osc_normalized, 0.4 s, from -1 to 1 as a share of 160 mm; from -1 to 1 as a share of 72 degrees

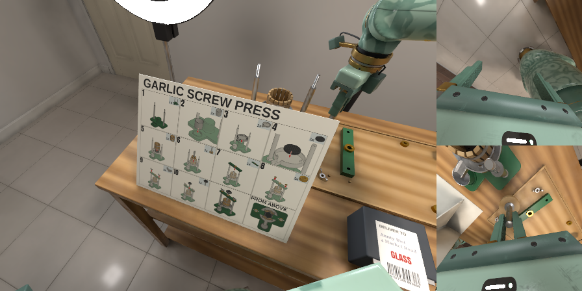R 474 -406 972, 0 0 -100, 42 -91 0, 15. L 192 362 656, 0 0 -100, 0 -100 0, 110. Base. Camera 166 -18 1304, 61 -14 -78, -23 -97 0

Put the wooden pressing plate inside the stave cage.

[0.164, 0.412, 0.356, -0.002, 0.001, 0.013, 1.00, 0.000, 0.000, 0.000, 0.000, 0.000, 0.000, -1.00, 0.000, 0.000, 0.000]
